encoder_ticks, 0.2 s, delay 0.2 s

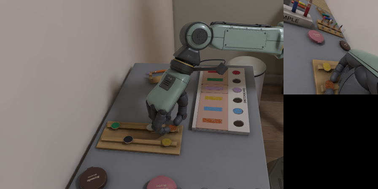R joints -16 18 84 21 -71 -36, 630 245 17, 0 0 -100, 64 77 0, 9, tips 22 35 129, 24 74 131, 8 52 86, -13 49 76. Torso joints 671. Base. Camera 546 811 548, 21 -79 -58, -98 -19 -11
1868,2257,3001,2290,1235,1641,9,22,35,129,24,74,131,8,52,86,-13,49,76,671,0,0,2048

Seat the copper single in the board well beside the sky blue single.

1866,2208,3109,2282,1181,1665,0,23,39,127,25,70,129,8,52,80,-13,49,73,671,0,0,2048
